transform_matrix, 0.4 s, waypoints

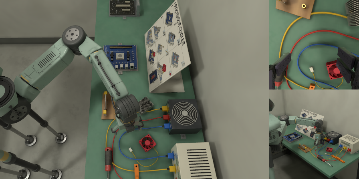R 676 -60 869, 0 -1 -100, 96 28 -1, 100. Camera 668 -338 1745, 5 48 -87, 100 -4 3
matrix: -0.283 0.959 -0.005 0.676 0.959 0.283 -0.009 -0.060 -0.007 -0.007 -1.000 0.869; gripper: 0.100

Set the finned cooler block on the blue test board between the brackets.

matrix: -0.586 0.810 0.004 0.765 0.810 0.586 0.000 0.074 -0.003 0.003 -1.000 0.866
